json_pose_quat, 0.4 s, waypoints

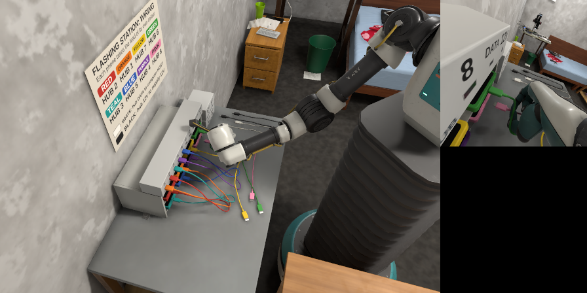R 446 -458 832, 16 -24 -96, -78 -62 3, 0, tips 17 38 107, 19 50 108, 7 45 63, -10 43 56, -22 41 51. Base. Camera 811 270 1768, -31 -57 -76, -88 47 0
{"arm": {"position": [0.446, -0.458, 0.832], "rotation": [0.076, 0.892, -0.427, 0.126], "gripper": 0.000, "thumb": [0.017, 0.038, 0.107], "index": [0.019, 0.050, 0.108], "middle": [0.007, 0.045, 0.063], "ring": [-0.010, 0.043, 0.056], "little": [-0.022, 0.041, 0.051]}, "base": [0.000, 0.000, 0.000]}

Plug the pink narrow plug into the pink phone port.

{"arm": {"position": [0.451, -0.462, 0.832], "rotation": [0.089, 0.899, -0.408, 0.133], "thumb": [0.019, 0.049, 0.101], "index": [0.022, 0.040, 0.102], "ring": [-0.010, 0.043, 0.057], "little": [-0.022, 0.042, 0.052]}}
